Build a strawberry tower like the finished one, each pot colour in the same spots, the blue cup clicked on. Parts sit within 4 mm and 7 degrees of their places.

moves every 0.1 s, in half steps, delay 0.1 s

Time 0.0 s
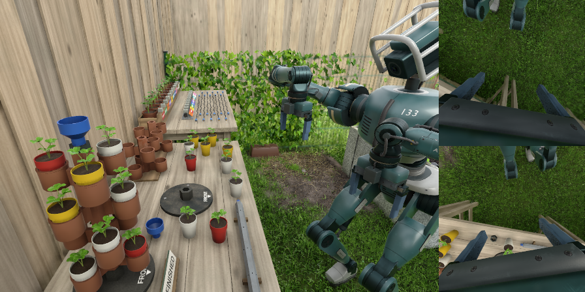C524 R569588474500600501546501411110e568545548 L605611397500600500546501411110e661566346

hold
R500494500 L500494500
R500480500e500482500 L500480500e500482500
R500464500e500464500 L500464500e500464500
R500456500e500456500 L500456500e500454500
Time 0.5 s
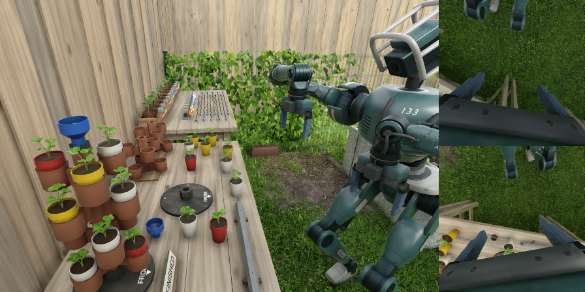C524 R569583474500600501546501411110e568541548 L605606397500600500546501411110e661562346

R500460500e500458500 L500460500e500458500
R500468500e500464500 L500468500e500466500
hold
R500498500 L500498500
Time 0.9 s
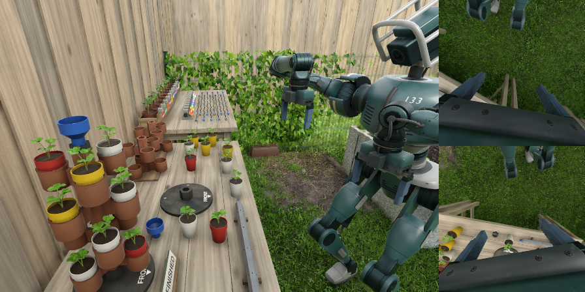C524 R569577474500600501546501411110e568534548 L605600397500600500546501411110e661555346

hold
hold
hold
hold
B504498497
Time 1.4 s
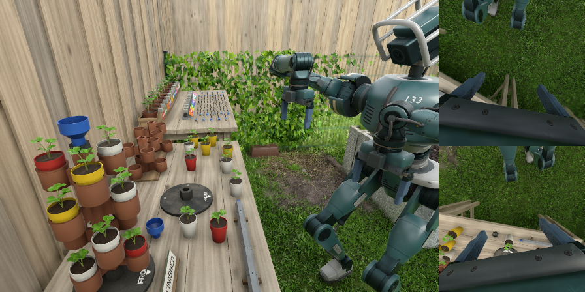C524 R569577474500600501546501411110e568535548 L605601397500600501546501411110e661555346

B512494492
B522489486
B531485480
B538481475
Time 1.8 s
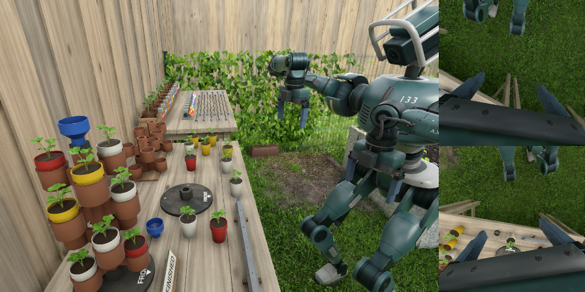C524 R562577477500600501543501410110e561535552 L596600399500600501544501410110e647555347

B544478471
B549475467
B555472463
B558469461
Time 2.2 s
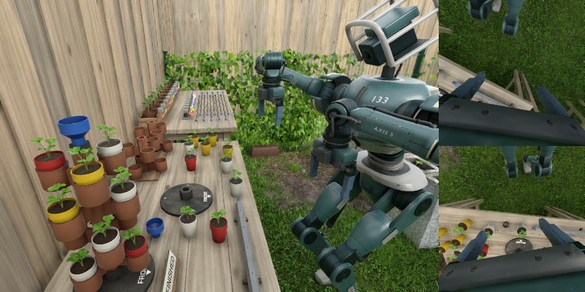C524 R540577488500600501535501406110e546535563 L567601406500600501535501406110e611555350

B561468460
B561468459
B560469459
B558469461
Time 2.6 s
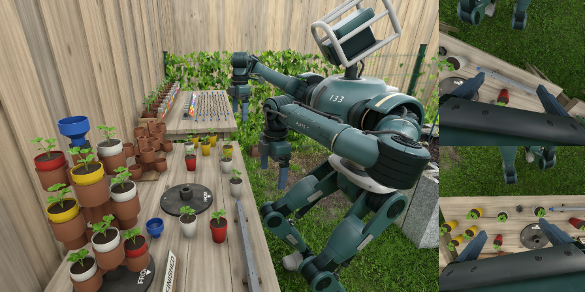C524 R512578505500600501523501403110e528535578 L529601420500600501523501403110e566555360

B555471463
B552473465
B547476468
B541479473
